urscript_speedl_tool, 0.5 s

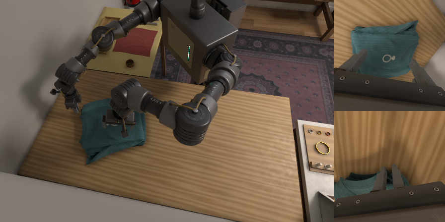R -547 948 501, -14 97 -20, -16 17 97, 14. L -244 790 328, -33 94 -1, -94 -33 -4, 105. Base. Camera 1016, -2 89 46, 100 3 0

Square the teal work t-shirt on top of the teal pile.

speedl(in_tool([-0.025, 0.061, -0.149, -0.20, -0.14, -0.03]), a=5) # right
rq_move(138) # right
speedl(in_tool([0.000, 0.000, 0.000, 0.00, 0.00, 0.00]), a=5) # left
rq_move(11) # left
set_base([0.000, 0.000, 0.000])
